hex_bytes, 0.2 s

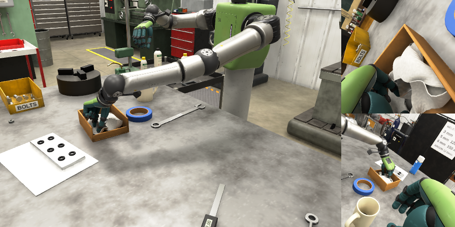R -119 263 1321, 4 93 -37, -45 -32 -84, 25, tips 15 27 124, 21 66 125, 4 67 126, -13 67 121, -28 70 110. L -275 476 877, -25 96 -13, 58 4 -81, 15, tips 15 -25 124, 15 -68 126, 7 -43 73, -10 -39 65, -21 -38 58. Camera 1398, 0 43 90, 100 -1 0

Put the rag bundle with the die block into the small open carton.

800800800800800800BE78008008008008008008008008008008008008008008007F38027AF800800800FFF8187057BD8268EE7B68017F48018008008007FB7F480B
